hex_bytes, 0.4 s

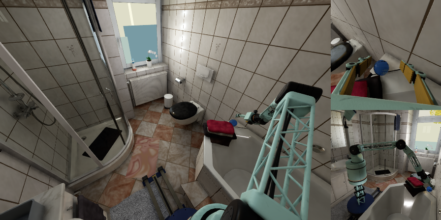R 880 917 910, 13 71 69, 88 24 -41, 112. Base. Camera 1082, 0 65 76, 100 0 0

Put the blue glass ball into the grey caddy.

6CF76699E7C282F89A5CC800800800
